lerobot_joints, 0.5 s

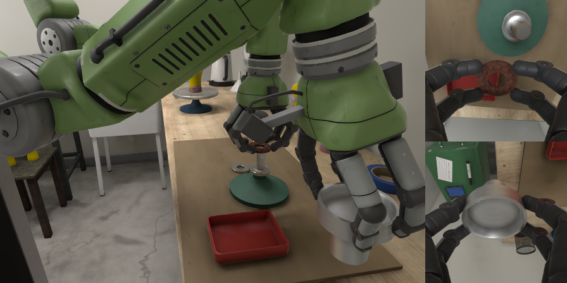R joints 23 -9 76 58 136 136 20, 546 -360 1103, 32 0 -95, 1 100 0, 59, tips 19 -39 146, 18 36 146, -18 36 146, -18 -40 146. L joints -33 21 55 31 127 138 -14, 533 -92 1046, 0 0 -100, 100 10 0, 30, tips 18 24 130, 18 -22 130, -18 -22 131, -18 25 131. Torso joints 813. Base. Camera 364 -567 1274, 15 91 -39, 99 -16 0
{"right_j1.pos": 22.9, "right_j2.pos": -9.1, "right_j3.pos": 75.9, "right_j4.pos": 57.6, "right_j5.pos": 136.4, "right_j6.pos": 135.8, "right_j7.pos": 19.9, "right_grip.pos": 47, "right_thumb_x.pos": 18.9, "right_thumb_y.pos": -39.5, "right_thumb_z.pos": 146.3, "right_index_x.pos": 18.4, "right_index_y.pos": 35.8, "right_index_z.pos": 146.2, "right_middle_x.pos": -18.4, "right_middle_y.pos": 36.5, "right_middle_z.pos": 146.3, "right_ring_x.pos": -18.4, "right_ring_y.pos": -40.0, "right_ring_z.pos": 146.4, "left_j1.pos": -32.7, "left_j2.pos": 21.4, "left_j3.pos": 55.2, "left_j4.pos": 31.4, "left_j5.pos": 127.4, "left_j6.pos": 138.0, "left_j7.pos": -14.3, "left_grip.pos": 23, "left_thumb_x.pos": 18.5, "left_thumb_y.pos": 23.8, "left_thumb_z.pos": 130.4, "left_index_x.pos": 18.4, "left_index_y.pos": -21.8, "left_index_z.pos": 130.4, "left_middle_x.pos": -18.4, "left_middle_y.pos": -21.9, "left_middle_z.pos": 130.7, "left_ring_x.pos": -18.4, "left_ring_y.pos": 24.8, "left_ring_z.pos": 130.9, "t1.pos": 813.0, "forward.pos": 0.0, "left.pos": 0.0, "turn_left.pos": 0.0}

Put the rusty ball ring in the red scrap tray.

{"right_j1.pos": 27.3, "right_j2.pos": -8.7, "right_j3.pos": 76.1, "right_j4.pos": 56.9, "right_j5.pos": 136.4, "right_j6.pos": 136.4, "right_j7.pos": 17.4, "right_grip.pos": 35, "right_thumb_x.pos": 17.5, "right_thumb_y.pos": -22.5, "right_thumb_z.pos": 143.3, "right_index_x.pos": 22.4, "right_index_y.pos": 12.8, "right_index_z.pos": 141.2, "right_middle_x.pos": -14.4, "right_middle_y.pos": 11.5, "right_middle_z.pos": 140.3, "right_ring_x.pos": -14.4, "right_ring_y.pos": -15.0, "right_ring_z.pos": 141.4, "left_j1.pos": -43.6, "left_j2.pos": 28.7, "left_j3.pos": 42.3, "left_j4.pos": 33.2, "left_j5.pos": 132.3, "left_j6.pos": 131.1, "left_j7.pos": 1.5, "left_grip.pos": 12, "left_thumb_x.pos": 18.4, "left_thumb_y.pos": 20.3, "left_thumb_z.pos": 128.6, "left_index_x.pos": 18.4, "left_index_y.pos": -13.5, "left_index_z.pos": 126.9, "left_middle_x.pos": -18.4, "left_middle_y.pos": -13.6, "left_middle_z.pos": 127.2, "left_ring_x.pos": -18.4, "left_ring_y.pos": 14.2, "left_ring_z.pos": 126.8, "t1.pos": 812.3, "forward.pos": 0.1, "left.pos": -0.1, "turn_left.pos": 0.0}
